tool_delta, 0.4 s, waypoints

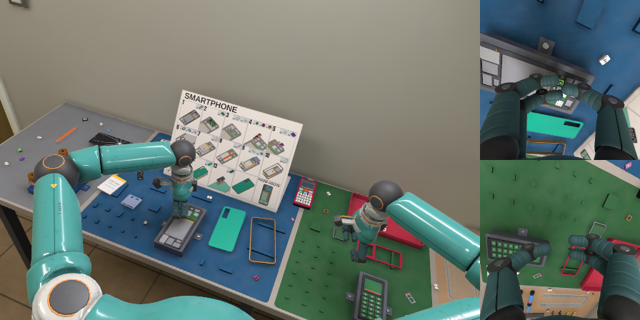R 372 771 577, -1 99 14, 1 -14 99, 23, tips 0 -21 130, 12 19 130, -12 19 130. L -98 843 724, -1 100 -1, 4 1 100, 0, tips 0 10 130, 12 -9 132, -12 -3 129. Base. Camera 881, 6 65 76, 100 -9 0

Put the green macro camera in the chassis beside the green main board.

R500500500500500500501t500500500i500500500m500500500 L500501501500500501501t500497498i500506496m500500500 B500500500
